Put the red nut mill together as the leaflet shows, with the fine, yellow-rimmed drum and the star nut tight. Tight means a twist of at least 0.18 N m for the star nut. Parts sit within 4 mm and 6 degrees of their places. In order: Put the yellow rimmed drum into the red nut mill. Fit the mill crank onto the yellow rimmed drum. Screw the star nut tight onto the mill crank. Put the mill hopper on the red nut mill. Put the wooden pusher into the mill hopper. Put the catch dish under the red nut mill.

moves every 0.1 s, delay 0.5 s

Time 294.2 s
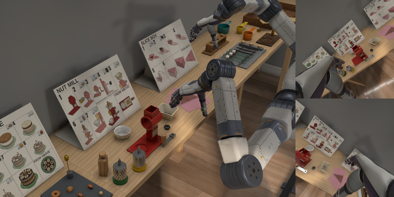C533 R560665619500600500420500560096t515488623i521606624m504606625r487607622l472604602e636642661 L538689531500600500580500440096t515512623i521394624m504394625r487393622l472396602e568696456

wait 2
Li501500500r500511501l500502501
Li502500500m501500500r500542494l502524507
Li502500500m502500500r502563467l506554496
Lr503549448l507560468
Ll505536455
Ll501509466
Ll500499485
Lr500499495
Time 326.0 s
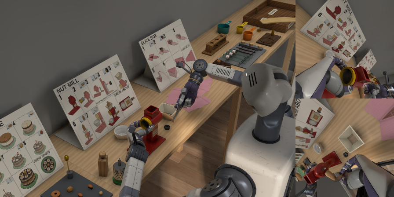C533 R534740610455508411482597517011t512534623i522555623m506565625r490543556l478542551e627710598 L498742576560503580579480442054t515488624i523419625m506419625r490457556l478458551e483745441

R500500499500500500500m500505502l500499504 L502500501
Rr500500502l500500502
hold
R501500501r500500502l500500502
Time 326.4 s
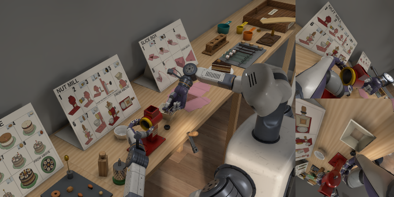C533 R521742607441500419499600501000t514546620i523554623m506555622r490543556l478542551e619712599 L498742576559504580580500441054t515488624i523419625m506419625r490457556l478458551e488750441

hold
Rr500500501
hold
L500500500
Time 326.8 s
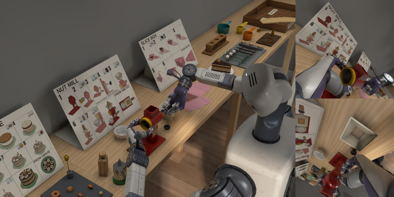C533 R520742606440500420500600500012t515534625i524560626m506560625r490541564l478539557e619712599 L498742576559503580580500441054t515488624i523419625m506419625r490457556l478458551e488750441

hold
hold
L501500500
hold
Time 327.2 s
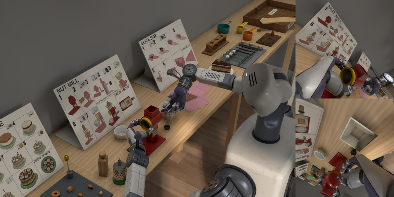C533 R520742607440500420500600500012t515533625i524561626m506561625r490541566l478539559e619712599 L498742576559503580581500441054t515488624i523419625m506419625r490457556l478458551e488750441

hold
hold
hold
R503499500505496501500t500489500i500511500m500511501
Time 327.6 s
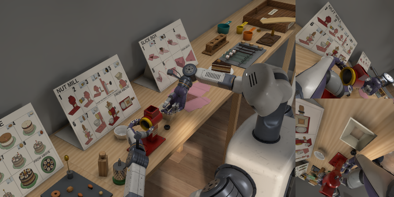C533 R521742607440500420500600500012t515533625i524560626m506561625r490541566l478539559e619712599 L498742576559503580580500441054t515488624i523419625m506419625r490457556l478458551e488750441

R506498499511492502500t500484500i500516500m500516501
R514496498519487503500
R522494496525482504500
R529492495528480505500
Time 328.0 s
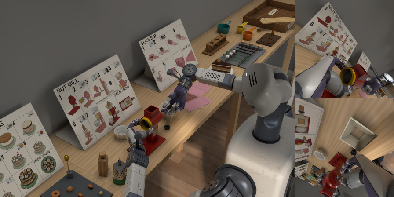C533 R520742607440500420500600500012t515533625i524561626m506561625r490541566l478539559e619712599 L498742576559503580580500441054t515488624i523419625m506419625r490457556l478458551e488750441

R533492493529480505500
R535492492529480505500
R536492492528479504500
R536492491528479504500
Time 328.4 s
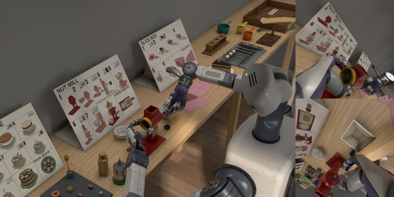C533 R523742606449511415497599514040t515519625i524575626m506575626r490541566l478539559e620710599 L498742576559503580580500441054t515488624i523419625m506419625r490457556l478458551e488750441

R537492490528479504500
R537492490528480505500
R538493490528480505500
R538494489528480505500
